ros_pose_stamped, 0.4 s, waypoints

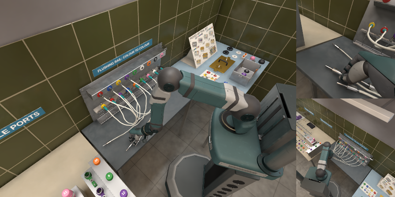R 555 90 15, 12 35 -93, 94 -34 -1, 0, tips 16 37 125, 16 54 126, 6 43 72. Base. Camera 335 516 983, 18 -63 -75, -96 -28 1
pose: {position: {x: 0.5551, y: 0.0897, z: 0.0150}, orientation: {x: -0.803, y: -0.565, z: -0.152, w: 0.112}}
gripper: {position: 0.0000}
thumb: {thumb_x: 0.0162, thumb_y: 0.0371, thumb_z: 0.1248}
index: {index_x: 0.0162, index_y: 0.0543, index_z: 0.1260}
middle: {middle_x: 0.0062, middle_y: 0.0435, middle_z: 0.0719}
base: {forward: 0.0000, left: 0.0000, turn_left: 0.000}

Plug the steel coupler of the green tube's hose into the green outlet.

pose: {position: {x: 0.5551, y: 0.0897, z: 0.0430}, orientation: {x: -0.803, y: -0.565, z: -0.152, w: 0.112}}
thumb: {thumb_x: 0.0165, thumb_y: 0.0511, thumb_z: 0.1207}
index: {index_x: 0.0188, index_y: 0.0400, index_z: 0.1218}
middle: {middle_x: 0.0063, middle_y: 0.0435, middle_z: 0.0670}
base: {forward: 0.0005, left: 0.0000, turn_left: 0.001}
